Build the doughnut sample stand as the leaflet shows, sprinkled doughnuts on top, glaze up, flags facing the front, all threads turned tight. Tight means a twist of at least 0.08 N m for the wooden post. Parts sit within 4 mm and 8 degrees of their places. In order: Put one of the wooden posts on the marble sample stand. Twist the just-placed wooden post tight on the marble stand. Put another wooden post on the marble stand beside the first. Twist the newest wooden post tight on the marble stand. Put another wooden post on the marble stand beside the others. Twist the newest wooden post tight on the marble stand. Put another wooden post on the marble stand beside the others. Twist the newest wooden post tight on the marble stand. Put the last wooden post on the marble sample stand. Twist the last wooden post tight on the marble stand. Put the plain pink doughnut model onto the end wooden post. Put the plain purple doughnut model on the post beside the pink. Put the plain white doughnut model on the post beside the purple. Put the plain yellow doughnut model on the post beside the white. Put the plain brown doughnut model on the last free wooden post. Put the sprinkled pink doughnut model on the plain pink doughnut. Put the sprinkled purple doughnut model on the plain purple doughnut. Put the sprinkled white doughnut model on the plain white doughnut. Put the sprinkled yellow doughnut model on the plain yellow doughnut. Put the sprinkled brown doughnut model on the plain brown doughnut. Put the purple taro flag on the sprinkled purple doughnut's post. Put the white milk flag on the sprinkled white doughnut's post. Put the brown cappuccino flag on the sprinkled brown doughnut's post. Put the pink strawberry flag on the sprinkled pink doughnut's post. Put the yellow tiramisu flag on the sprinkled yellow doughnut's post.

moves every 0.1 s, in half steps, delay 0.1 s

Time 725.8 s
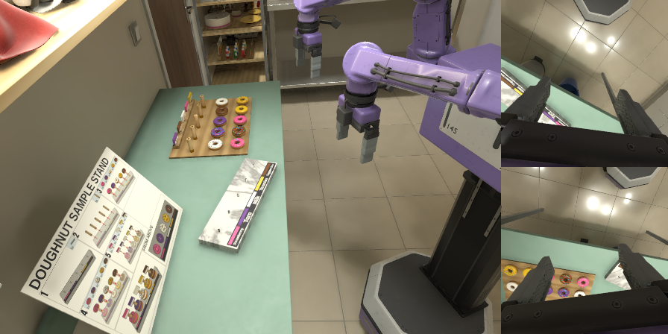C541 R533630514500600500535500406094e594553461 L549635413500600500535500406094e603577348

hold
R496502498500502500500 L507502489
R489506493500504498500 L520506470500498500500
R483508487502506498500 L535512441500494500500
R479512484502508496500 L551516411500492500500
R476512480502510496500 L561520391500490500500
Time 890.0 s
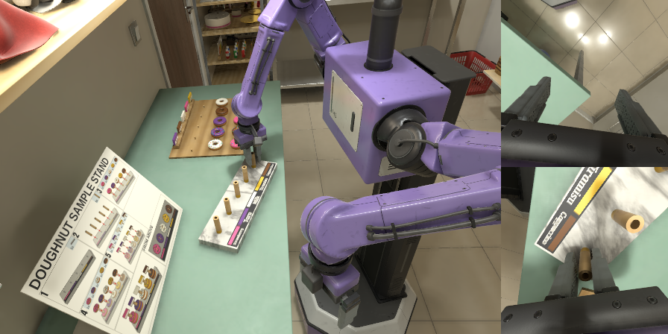C541 R483684467500600500412500452023e521557485 L520657328500600500552500414094e602583330

R500500500500408500500
R500500500500370500500
R498500500500354500500
R500500500500348500500
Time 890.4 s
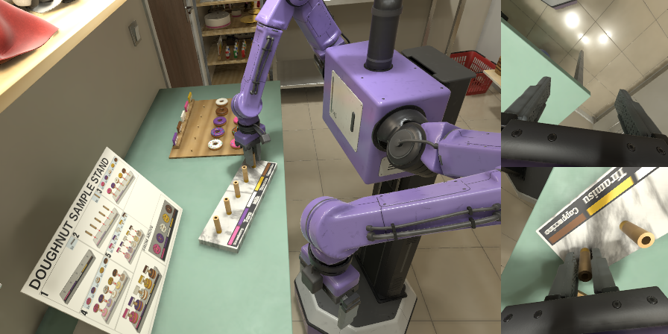C541 R483684467500600500436500423023e519557489 L520657328500600500552500414094e602583330

R500500500500348500500e461508564
R500500500500348500500
R500500500500348500500
R498500500500348500500
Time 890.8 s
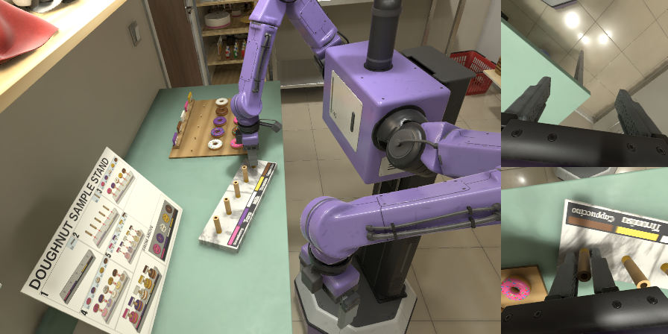C541 R483684467500600500514500401023e513558499 L520657328500600500552500414094e602583330

R500500500500348500500
R500500500500348500500e458532575
R500500500500348500500
R500500502500348500500
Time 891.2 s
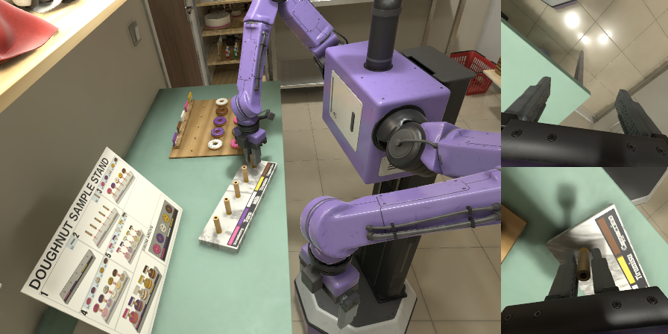C541 R483684467500600500583500444023e507561510 L520657328500600500552500414094e602583330

R498500502498348500500
R498500500498348500500
R500500500500348500500e466554569
R500500500500348502500
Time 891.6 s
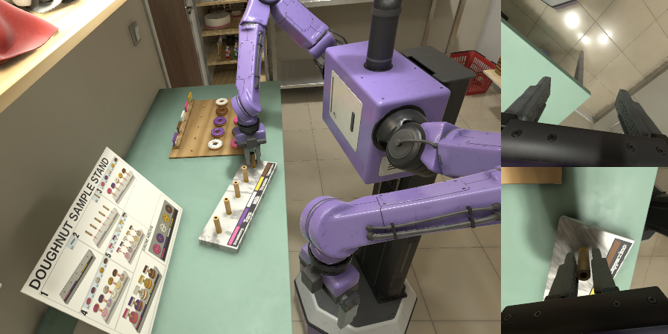C541 R483684467501600500597500524023e501568522 L520657328500600500552500414094e602583330

R500500500500348502500
R500500500500348500500
R500500500500348500500e478556548
R500500500500348500500
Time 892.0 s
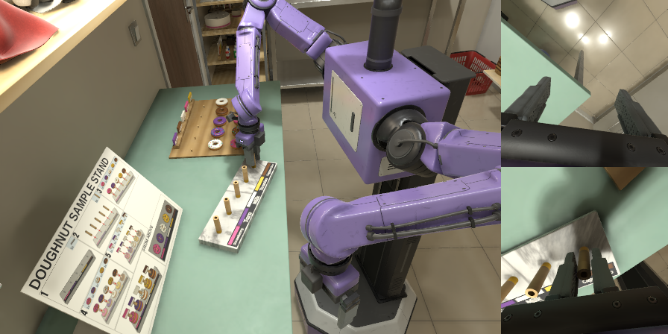C541 R483684467500600500547500588023e497577531 L520657328500600500552500414094e602583330

R500500500500354500500
R498502502500394500500
R500500502500438500500
R500500500
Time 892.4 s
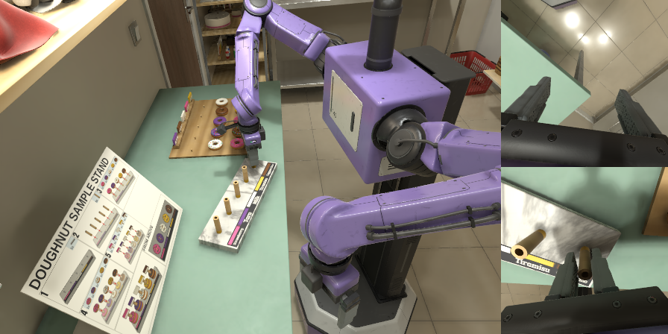C541 R483684467500600500471500596023e494585537 L520657328500600500552500414094e602583330

R500500500500494500487
R500500500
hold
hold
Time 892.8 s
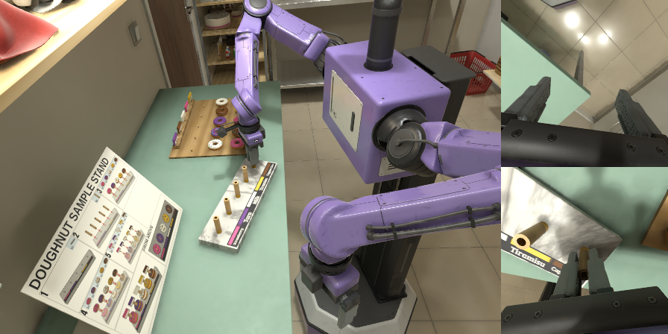C541 R483684468500600500461500592016e494585538 L520657328500600500552500414094e601583330

R500500500500508500493
R500500500500546500500e503490495
R500500500500592500500
R500500500500630500500
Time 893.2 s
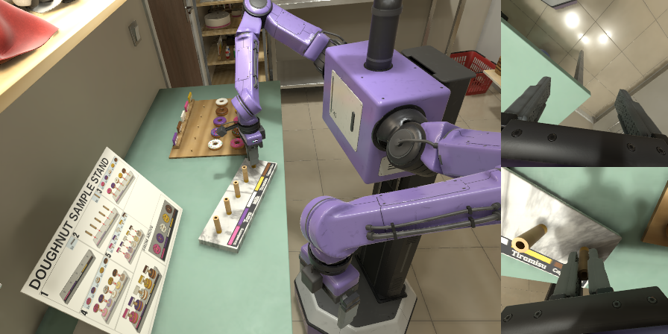C541 R483684468500600500471500596015e494585538 L520657328500600500552500414094e601583330

R500500500500646500500e516452464
R500500500500652500500
R500500500500652500500
R500500500500652500500e523446448
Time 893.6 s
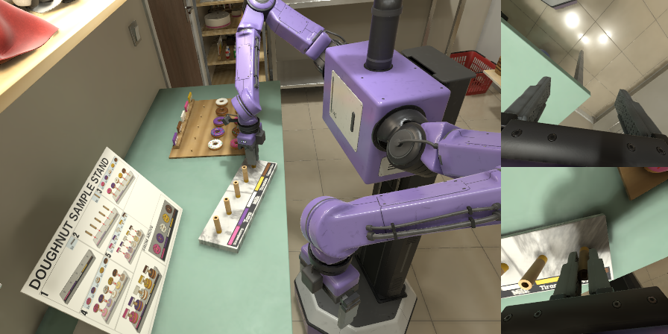C541 R483684467500600500547500588015e496578533 L520657328500600500552500414094e601583330

R500500500500652500500
R500500500502654500500
R500500502502654500500e534450431
R500500502502654500500
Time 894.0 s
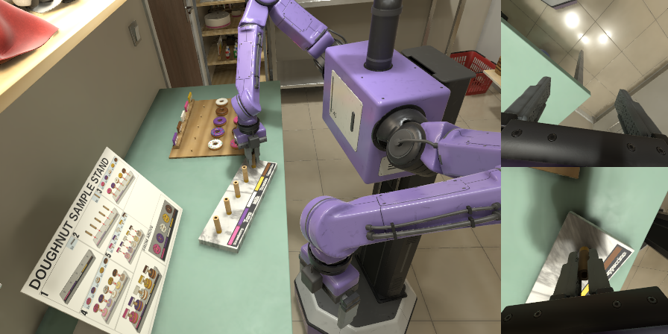C541 R482684467500600499597500524015e500570524 L520657328500600500552500414094e601583330

R502500502500652500500
R502500502500652500500
R502500502500652500500e539466426
R502500502502654500500
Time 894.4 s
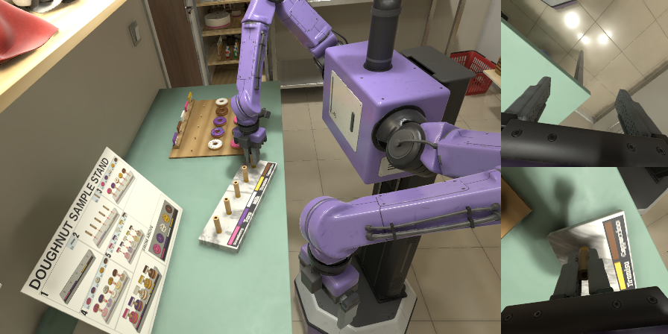C541 R482685467500600499583500444015e506562512 L520657328500600500552500414094e601583330

R502500502502654500500
R502500502502652500500
R502500502500652500500
R502500500500652500500
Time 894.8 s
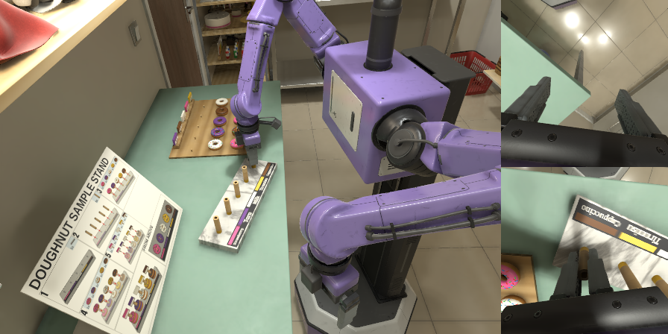C541 R482685467500600500514500401015e512558501 L520657328500600500552500414094e601583330

R502500500500652500500e536494441
R502500500500652500500
R502500500500644500500
R502500500502606502500
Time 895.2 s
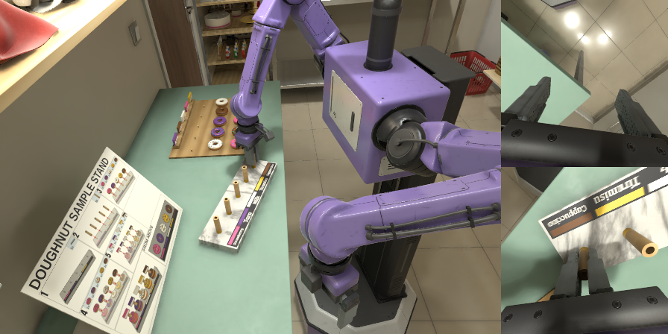C541 R482685467500600499436500423015e517557491 L520657328500600500552500414094e601583330

R502500500502560502500
hold
R502500500500506500500
hold
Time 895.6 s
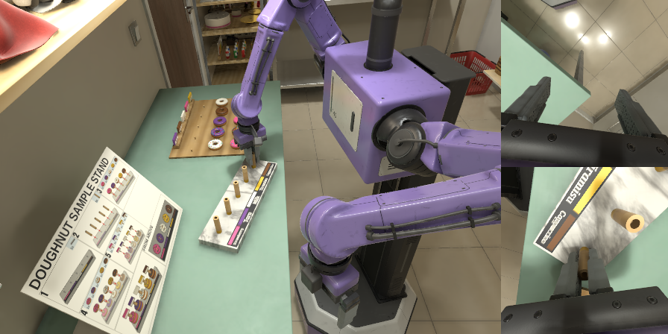C541 R482685468500600500412500452015e521557485 L520657328500600500552500414094e601583330

hold
R502500500500498500510
R502500500500498500508
hold
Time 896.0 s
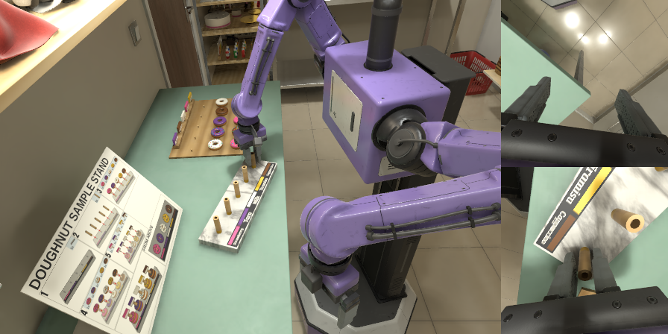C541 R483685467500600500412500452025e521557485 L520657328500600500552500414094e601583330

hold
R500500500500474500500
R500500500500430500500
R500500500500388500500
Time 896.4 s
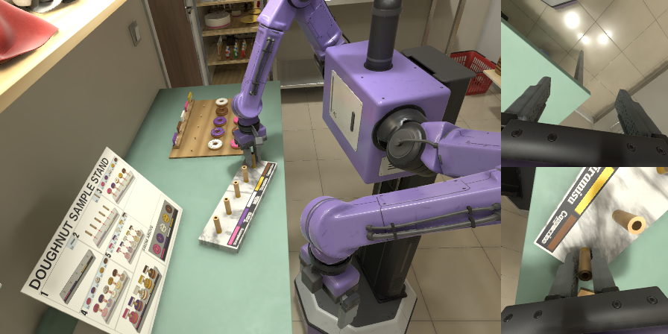C541 R483685467500600500415500447023e521557485 L520657328500600500552500414094e601583330

R500500500500360500500e464502559
R500500500500350500500
R500500500500348500500
R500500500500348500500
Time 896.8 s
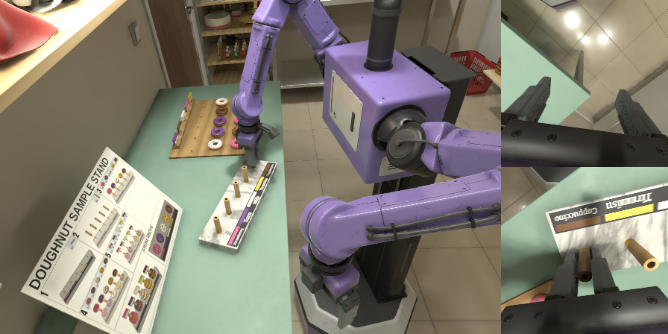C541 R483685467500600500473500404023e516557493 L520657328500600500552500414094e602583330

R500500500500348500500
R500500500500348500500
R498500500500348500500e457526573
R498500500500348500500
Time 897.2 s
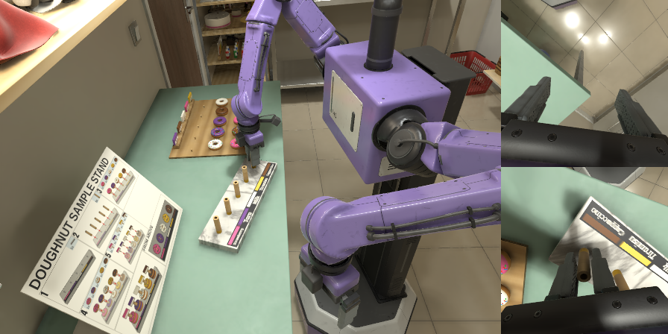C541 R483685467500600500553500415023e510559503 L520657328500600500552500414094e602583330

R498500500500348500500
R500500500500348500500
R500500500500348500500e461546572
R500500500500348502500
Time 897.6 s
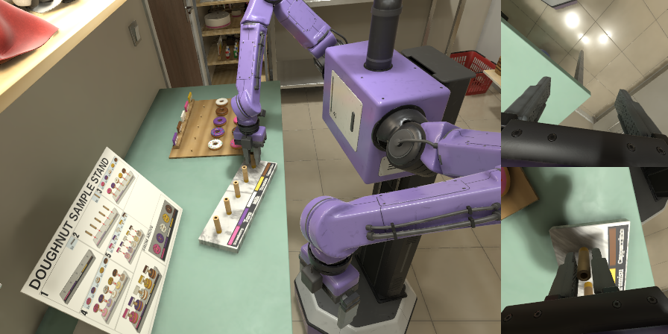C541 R483685467501600500599499483023e504564515 L520657328500600500552500414094e602583330

R500500500500348502500e464554570
R500500500500348502500
R500500500500348500500
R498500502500348500500
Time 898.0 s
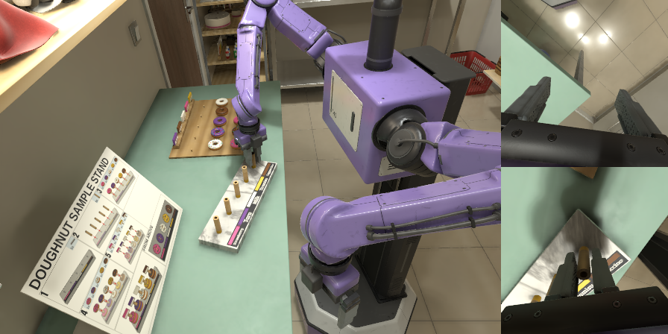C541 R483685467500600500579500562023e498572526 L520657328500600500552500414094e602583330

R500500500500348500500e478556550
R500500500500348500500
R500500500500348500500
R500502500500372500500
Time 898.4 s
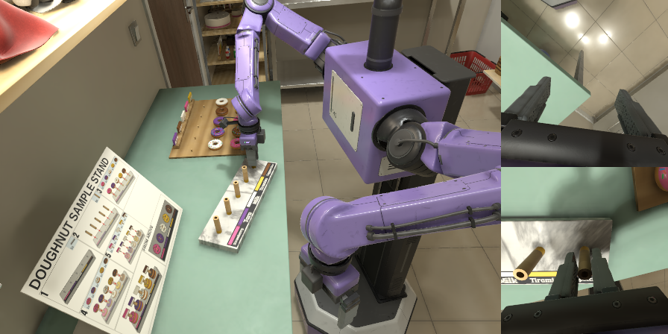C541 R483685467500600500507500600023e495581534 L520657328500600500552500414094e601583330

R500500500500416500500
R500500500
hold
R500500500500498500487
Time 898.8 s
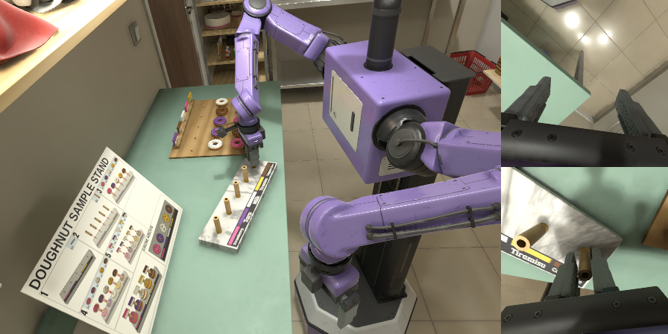C541 R482685467500600500461500592023e494586538 L520657328500600500552500414094e601583330

hold
hold
hold
R502500500500526500493e502498498
R502500500500570500500
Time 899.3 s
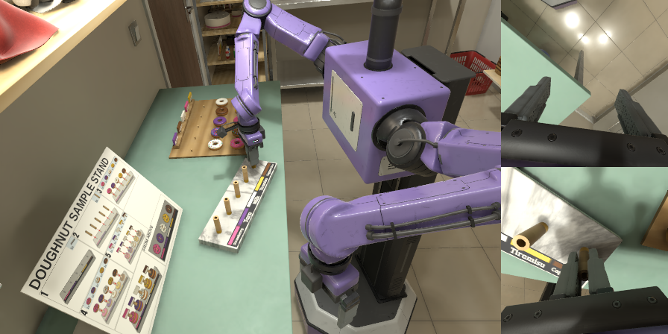C541 R482685467500600500461500592016e494586538 L520657328500600500552500414094e601583330

R502500500500612500500
R502500500500640500500e513456468
R502500500500650500500
R502500500500652500500
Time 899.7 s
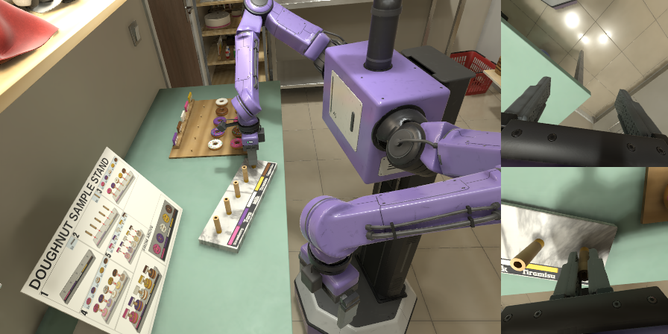C541 R482685467500600500507500600015e495582535 L520657328500600500552500414094e601583330

R502500500500652500500e522448450
R502500500500652500500
R502500500500654500500
R502502500500654500500e530448434
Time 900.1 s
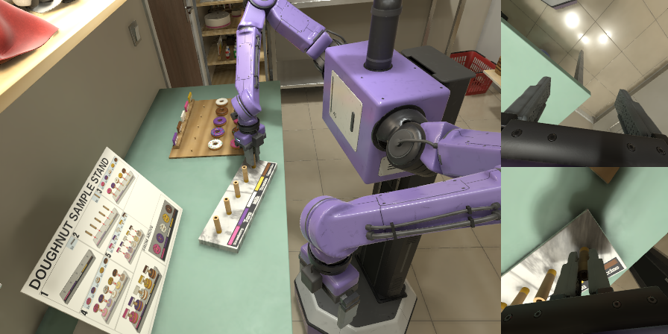C541 R482685467500600500579500562015e498574528 L520657328500600500552500414094e601583330

R502502500502654500500
R502502500502654500500
R502502500502654500500
R502502500500652500500
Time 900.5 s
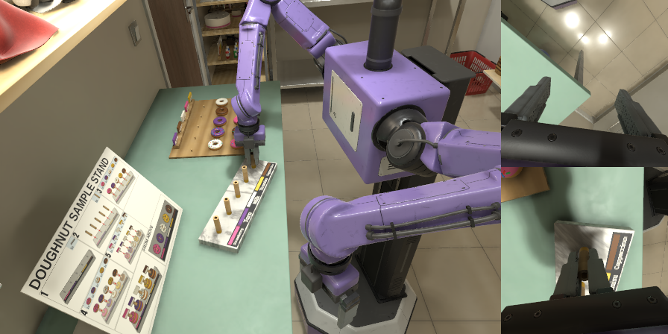C541 R482685467500600500598500483015e503565517 L520657328500600500552500414094e601583330

R502502500500652500500e539470428
R502502500500652500500
R502502500500654500500
R502502500500654500500
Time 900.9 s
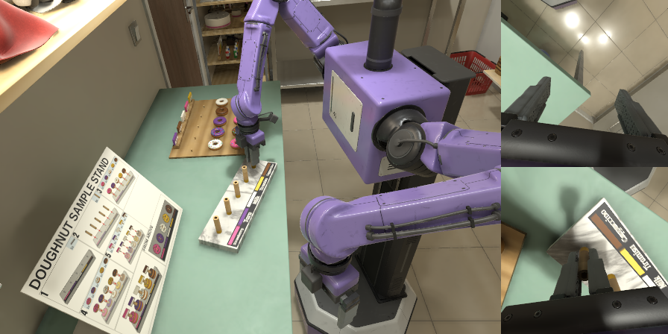C541 R482685467500600500553500415015e509560506 L520657328500600500552500414094e601583330

R502502500500654500500
R502502500500652500500
R502500500500652500500
R500500500500654500500e533498445
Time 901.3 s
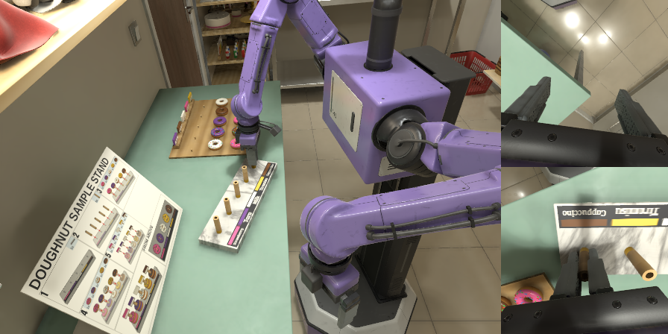C541 R483685467500600500472500404015e515557495 L520657328500600500552500414094e601583330

R500500500500628500500
R498500502500584500500
hold
hold
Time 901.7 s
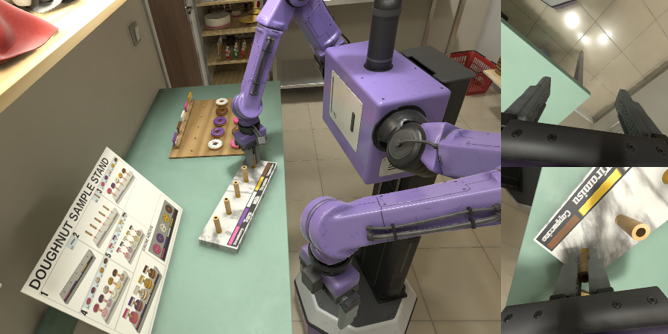C541 R483685467500600500416500446016e520557487 L520657328500600500552500414094e602583330

R500500502
hold
R500500502500500500515
hold
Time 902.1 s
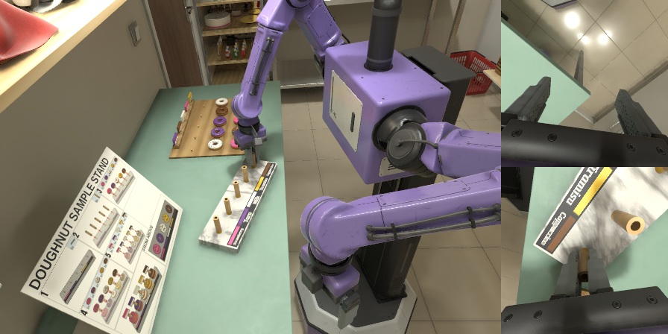C541 R483685467500600500413500451015e520557487 L520657328500600500552500414094e602583330

hold
hold
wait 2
Re492500510
Re478500532
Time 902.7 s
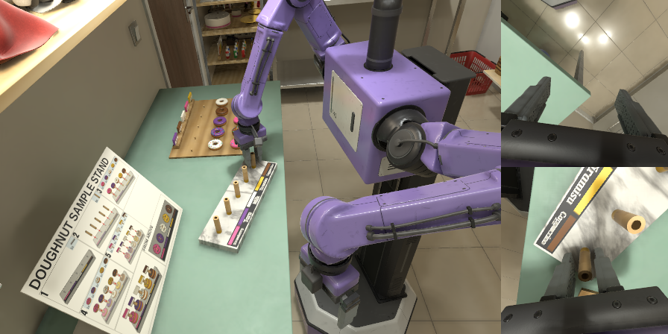C541 R483685467500600500413500452030e520557487 L520657328500600500552500414094e601583330

Re465502555
Re456506569
R500500500e454510576
Re453516580
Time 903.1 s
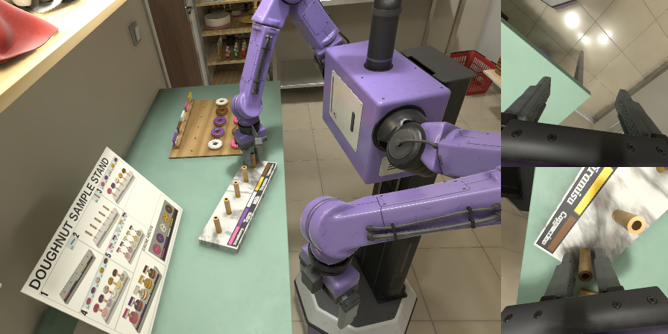C541 R483685467500600500413500451030e516557493 L520657328500600500552500414094e601583330

Re450524585
Re447532592
Re444542599
Re444556605
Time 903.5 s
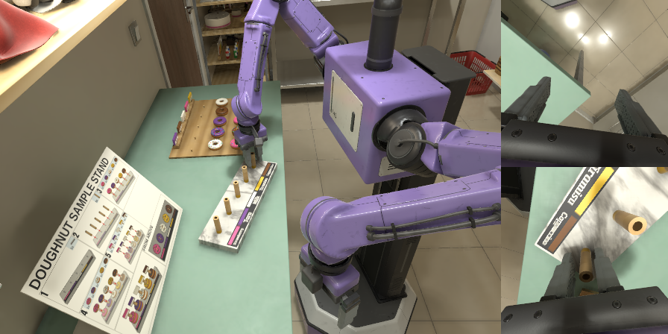C541 R483685467500600500413500451030e508560507 L520657328500600500552500414094e602583330

Re443570609
Re445584611
Re449598608
Re453612603
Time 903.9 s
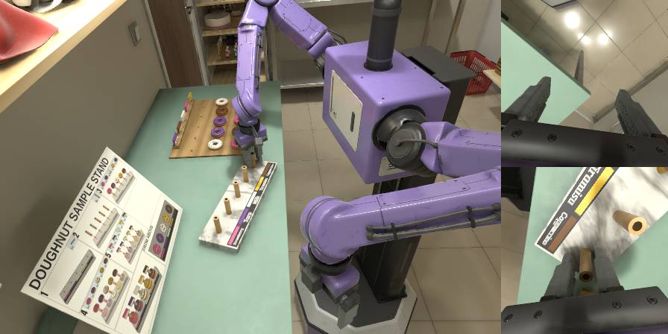C541 R483685467500600500413500451030e500570524 L520657328500600500552500414094e602583330

Re463614590
hold
Re489550533
hold
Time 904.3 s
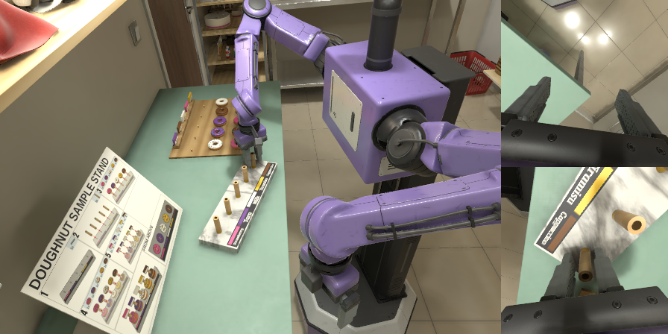C541 R483685468500600500413500451030e494587538 L520657328500600500552500414094e602583330

hold
hold
hold
R500478500e510478498
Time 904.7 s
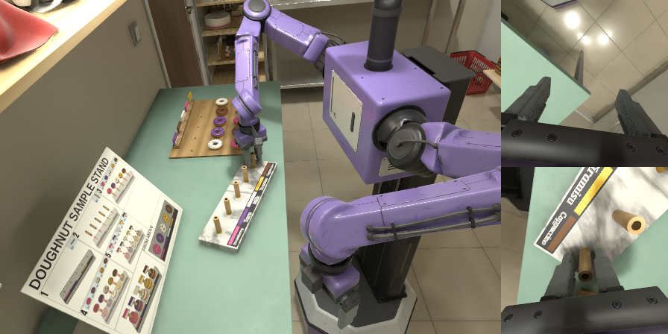C541 R483685467500600500413500452030e493589540 L520657328500600500552500414094e602583330

R498454502500500500540e524454499
R498420511500498500500e544438513
R496406526500490500500
R489426560500466500500
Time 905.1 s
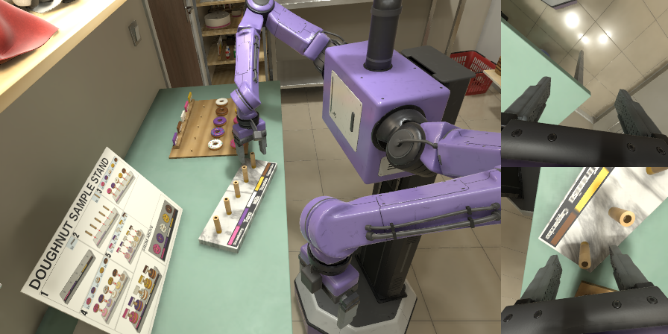C541 R482677468500600500413500451070e496584540 L520657328500600500552500414094e601583330

R480464595500438500500e555536607
R474500623502418498500e555578625
R471520636502410498500
R472528640502408500500
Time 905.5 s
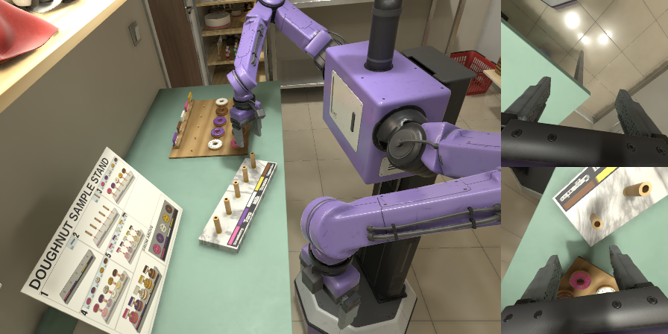C541 R480671482500600499432499427070e505586554 L520657328500600500552500414094e602583330

R472530642502410500500
R474528641502410502500
R474528641502410500500
R472530642502410500500
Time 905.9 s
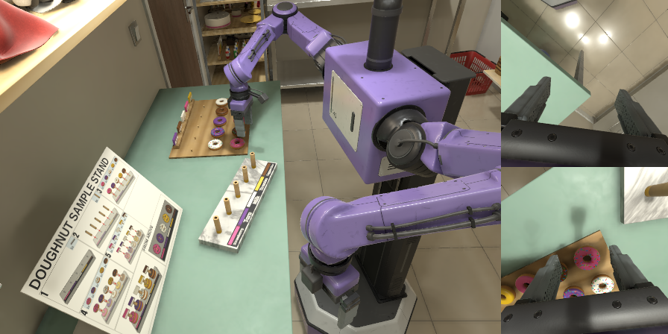C541 R475675504500600499475499403070e519603572 L520657328500600500552500414094e602583330

R471530642504410499500
R472532642504410501500
R474530639504410501500
R476530629502416502500
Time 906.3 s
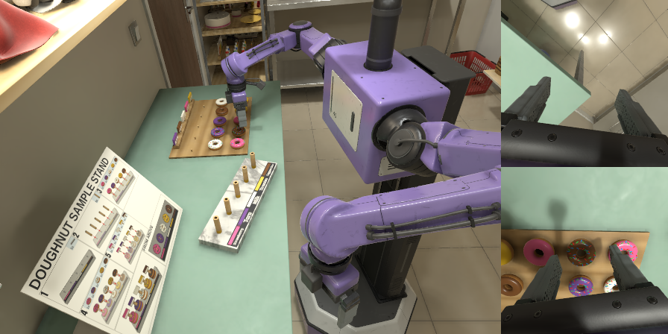C541 R471679526500600499523499403070e534623580 L520657328500600500552500414094e602583330

R480532611502424500500
R486538581502448500500
R491542551
R496534528
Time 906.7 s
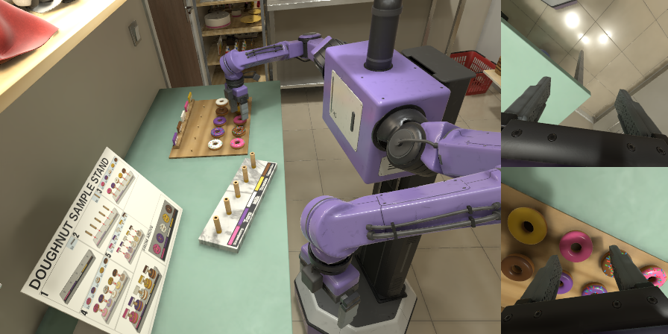C541 R468684542500600499558499419070e543634580 L520657328500600500552500414094e602583330

hold
hold
hold
hold
